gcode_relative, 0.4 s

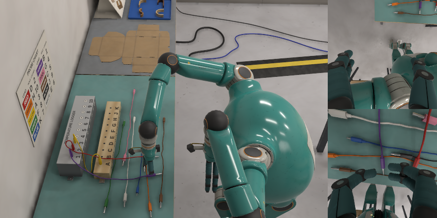R 451 61 65, 0 0 -100, 22 -97 0, 23, tips 0 -20 129, 12 19 131, -12 20 130. L 224 291 350, 0 -1 -100, 0 -100 1, 126, tips 0 75 145, 12 -74 147, -12 -74 147. Base. Camera 349 1159 1449, 3 -73 -69, -100 -4 0

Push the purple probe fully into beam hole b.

T1 G91 G1 X-0.8 Y-0.2 Z-47.2 A0.0 B0.1 C1.0 S23.1
